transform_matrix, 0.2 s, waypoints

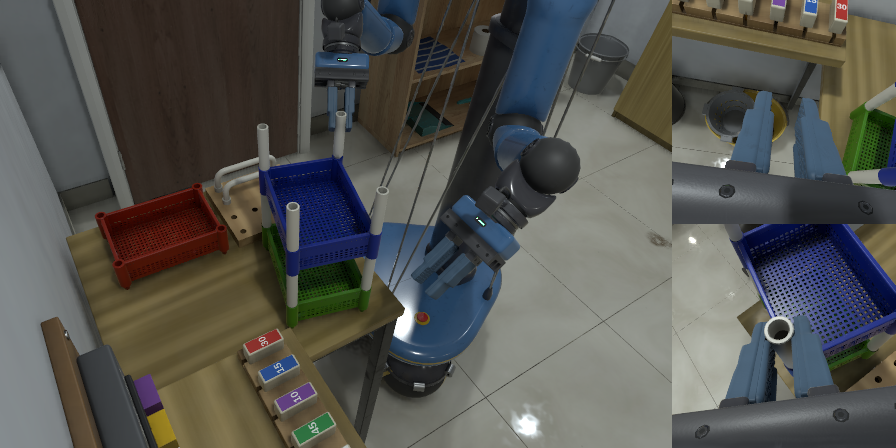R 404 110 1039, 33 70 -63, 91 -42 0, 18. L 442 461 1014, 76 7 -64, 9 -100 0, 21. Base. Camera 790 786 1582, -35 -60 -72, -89 45 6
right matrix: 0.267 0.906 0.328 0.404 0.575 -0.423 0.700 0.110 0.773 0.002 -0.634 1.039; gripper: 0.018
left matrix: 0.640 0.091 0.763 0.442 0.060 -0.996 0.069 0.461 0.766 0.002 -0.643 1.014; gripper: 0.021
base: 0.000 0.000 0.000

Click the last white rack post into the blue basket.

right matrix: 0.274 0.906 0.323 0.405 0.584 -0.424 0.692 0.111 0.764 -0.001 -0.645 1.019; gripper: 0.000
left matrix: 0.640 0.083 0.764 0.442 0.054 -0.997 0.063 0.461 0.767 0.001 -0.642 1.013
base: -0.001 0.000 0.000
